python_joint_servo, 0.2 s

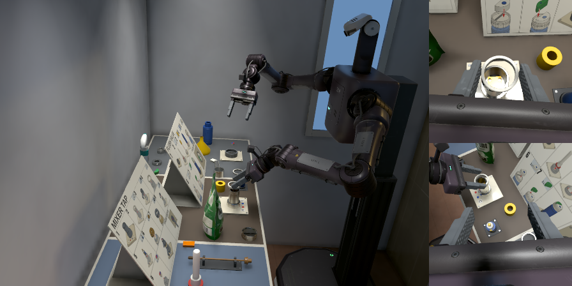R joints 66 43 -45 107 -77 0 -102, 524 -48 329, 27 66 -71, 93 -38 0, 73. L joints 36 58 -65 119 -18 -53 -93, 530 160 116, 74 -10 -67, -14 -99 0, 51. Torso joints 763. Base. Camera 624 1434 860, 0 -91 -41, -100 -2 4
right.servo_j([1.159, 0.759, -0.794, 1.863, -1.338, 0.002, -1.786])
right.gripper.move(0.073)
left.servo_j([0.627, 1.018, -1.133, 2.077, -0.317, -0.932, -1.618])
left.gripper.move(0.051)
torso.move(0.763)
base.move(0.000, 0.000, 0.000)

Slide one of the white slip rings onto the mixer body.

right.servo_j([1.159, 0.759, -0.794, 1.862, -1.338, 0.002, -1.786])
left.servo_j([0.626, 1.021, -1.137, 2.076, -0.307, -0.929, -1.623])
left.gripper.move(0.046)
